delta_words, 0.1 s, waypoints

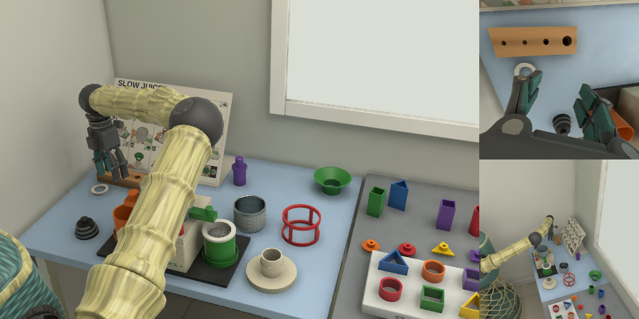R -392 827 1272, 9 99 -9, 75 -12 -65, 68. Base. Camera 926, -1 53 85, 100 1 0

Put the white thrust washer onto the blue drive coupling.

R left 23 down 18 away 19 tipaway 2 ccw 5 tipleft 2
